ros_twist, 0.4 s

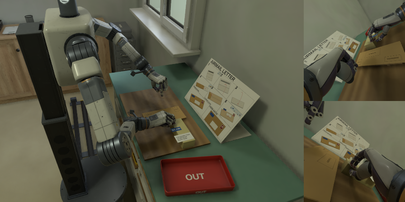R 443 -206 59, 73 0 -69, 69 0 73, 19, tips 15 30 124, 24 64 126, 6 64 126, -10 40 66, -21 39 60. L 475 0 98, 21 -36 -91, -45 79 -42, 0, tips 21 -44 80, 17 -48 124, 7 -44 74, -10 -40 66, -23 -38 59. Base. Camera 58 -1005 854, 27 76 -60, 95 -32 2

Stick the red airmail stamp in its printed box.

right_twist: {linear: {x: -0.004, y: -0.001, z: 0.009}, angular: {x: 0.00, y: 0.00, z: 0.00}}
right_gripper: {position: 0.002}
right_thumb: {thumb_x: 0.000, thumb_y: 0.018, thumb_z: 0.001}
right_index: {index_x: 0.000, index_y: -0.019, index_z: 0.000}
right_middle: {middle_x: 0.000, middle_y: -0.014, middle_z: 0.000}
right_ring: {ring_x: 0.000, ring_y: 0.000, ring_z: 0.000}
right_little: {little_x: 0.000, little_y: 0.000, little_z: 0.000}
left_twist: {linear: {x: 0.000, y: 0.000, z: 0.000}, angular: {x: 0.00, y: 0.00, z: 0.00}}
left_gripper: {position: 0.000}
left_thumb: {thumb_x: 0.000, thumb_y: 0.000, thumb_z: 0.000}
left_index: {index_x: 0.000, index_y: 0.000, index_z: 0.000}
left_middle: {middle_x: 0.000, middle_y: 0.000, middle_z: 0.000}
left_ring: {ring_x: 0.000, ring_y: 0.000, ring_z: 0.000}
left_little: {little_x: 0.000, little_y: 0.000, little_z: 0.000}
cmd_vel: {linear: {x: 0.000, y: 0.000}, angular: {z: 0.000}}
